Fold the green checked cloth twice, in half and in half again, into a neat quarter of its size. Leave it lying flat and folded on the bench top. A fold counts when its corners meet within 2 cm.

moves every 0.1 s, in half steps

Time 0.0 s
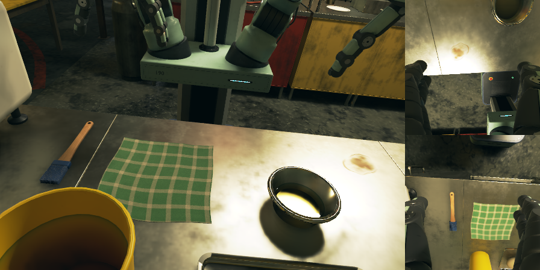C537 R458546398500600500600500494153t500408677i515590678m485590678e434465483 L588543364500600500400500506152t500592677i515409678m485409678e587479452

hold
R501504492500506500500t500504500i500497500m500497500 L486504497500494500500t500496500i500504500m500504500
R502512478500516500500t500507500i500493500m500493500 L465512493500484500500t500493500i500508500m500508500
R505522462500526500500t500510500i500490500m500490500 L439522487500474500500t500490500i500510500m500510500
R505528452500534500500t500510500i500490500m500490500 L422530483500468500500t500490500i500510500m500510500
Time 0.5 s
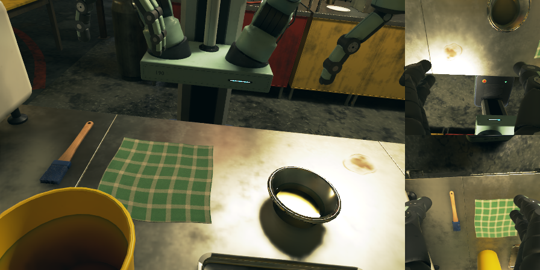C537 R459549392500600500598500481142t500417677i515581679m485581679e436467479 L579546362500600500400500492142t500583677i515419678m485419678e584479451

R506530448500536500500t500509500i500490500m500490500 L416534482500464500500t500491500i500510500m500510500
R506532448500538500500t500507500i500490500m500490500 L416532482500462500500t500493500i500510500m500510500
R505532450498538500500t500506499i500490499m500490499 L418534483500462500500t500494500i500511500m500511500
R505532450498538500500t500506499i500490499m500490499 L419534485500462500500t500494500i500511500m500511500
R505532452498538500500t500506500i500489500m500489500 L423536486498460500500t500493500i500511500m500511500
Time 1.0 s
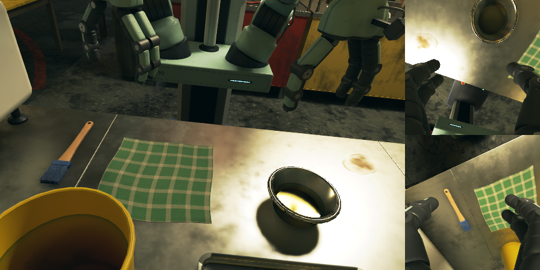C537 R460557379500600501585500448115t500429676i515566678m485566678e441473466 L557555357500600500409501458114t500572677i515435678m485435678e572483445

R504534454500538500500t500507500i500489500m500489500 L424536484498460500500t500493500i500511500m500511500
R506534454500538500500t500508500i500489500m500489500 L426536484500462500500t500492500i500511500m500511500
R506536454498538500500t500509500i500489500m500489500 L428536485500462502500t500492500i500511500m500511500
R506536456498538500500t500509500i500488500m500488500 L432538485500462502500t500491500i500512500m500512500
R503536460498538502500t500509500i500488500m500488500 L431538487500462500500t500491500i500512500m500512500
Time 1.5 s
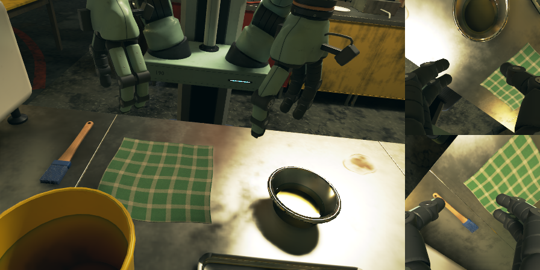C537 R462567367500600501562500421086t500441677i515549678m485549678e446481454 L538565353500600501430500429085t500560677i515452678m485452678e560489440

R503538460498538500500t500509500i500488500m500488500 L433540488498462500500t500491500i500512500m500512500
R503538460498538500500t500509500i500488500m500488500 L435542488498462500500t500491500i500512500m500512500
R503538462500538500500t500509500i500488500m500488500 L437540488500462500500t500491500i500512500m500512500
R505540462500538500500t500510500i500488500m500488500 L439542487500462500500t500490500i500512500m500512500
R505542462500538500500t500511500i500489500m500489500 L441544487500462502500t500489500i500506500m500506500
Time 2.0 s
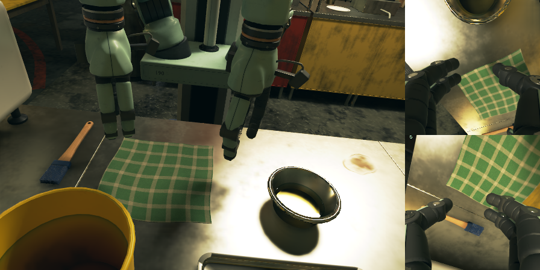C537 R462576358500600501534501406058t500453677i515533678m485533678e451491444 L523575350501600501456501410057t500547677i515468678m485468678e548498435

R505540464498538500500t500511500i500495500m500495500 L443542487498462502500t500489500i500506500m500506500
R504540466498538500500t500511500i500496500m500496500 L445544488498462500500t500489500i500504500m500504500
R502542468498538500500t500511500 L447544490500462500500t500489500
R503536472500532500500t500501500 L455540492500468500500t500498499
R504526480500524500500t500506498i500494498m500494498 L469528492500476500500t500492497i500507498m500507498
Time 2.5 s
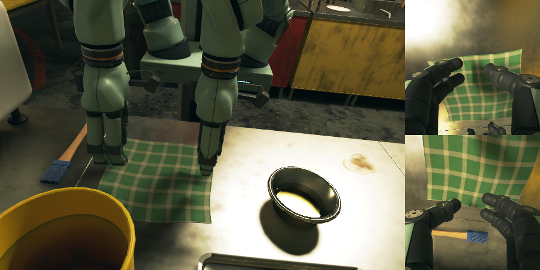C537 R464588348500600501499501400036t500467677i515526678m485526678e455502436 L508588347501600500490500401036t500532677i515474678m485474678e537510431

R502514490498514502500t500502500i500499500m500499500 L482516497500486502500t500497500i500501500m500501500
Rt500505500i500501500m500501500 Lt500498500i500502500m500501500
R502500500t500500501i500502501m500502501 Lt500493499i500504499m500504499
R500500500500500500500t500507498i500495499m500495499 L500498500498500500500t500498500i500498500m500498500
R500500500t500501500i500501500m500501500
